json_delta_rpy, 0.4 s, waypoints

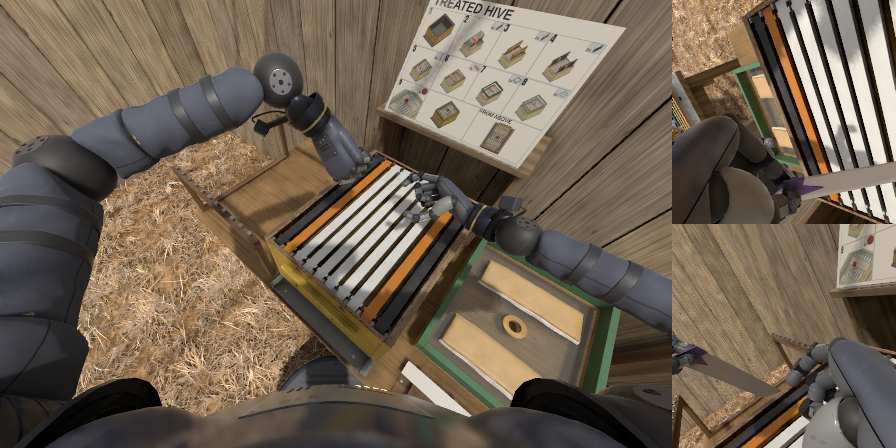R 492 -159 394, 14 92 -36, 98 -7 19, 43, tips 15 7 118, 15 86 119, 6 43 74, -10 40 66, -22 40 60. L 520 -53 467, 51 -65 -56, 83 22 51, 0, tips 15 -41 124, 17 -52 125, 7 -45 63, -10 -42 56, -22 -42 51. Base. Head 0 54. Camera 123 0 807, 58 0 -81, 0 -100 0

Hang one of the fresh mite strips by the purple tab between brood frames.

{"right": {"position": {"x": 15.4, "y": 14.1, "z": -30.1}, "rotation": {"roll": 7.9, "pitch": 11.8, "yaw": -22.2}, "thumb": {"thumb_x": -0.1, "thumb_y": -0.1, "thumb_z": 0.0}, "index": {"index_x": 0.3, "index_y": 0.7, "index_z": 0.3}, "middle": {"middle_x": 0.0, "middle_y": 0.0, "middle_z": 0.1}, "ring": {"ring_x": -0.1, "ring_y": -0.1, "ring_z": -0.4}, "little": {"little_x": 0.4, "little_y": 0.0, "little_z": -0.8}}, "left": {"position": {"x": 27.5, "y": -6.9, "z": 5.6}, "rotation": {"roll": -6.8, "pitch": 14.6, "yaw": 14.6}, "thumb": {"thumb_x": 3.1, "thumb_y": -19.9, "thumb_z": -7.7}, "index": {"index_x": 4.0, "index_y": 18.9, "index_z": -9.0}, "middle": {"middle_x": 0.0, "middle_y": 0.0, "middle_z": -0.2}, "ring": {"ring_x": -0.1, "ring_y": -0.2, "ring_z": -0.1}, "little": {"little_x": 0.3, "little_y": 0.0, "little_z": -0.1}}}
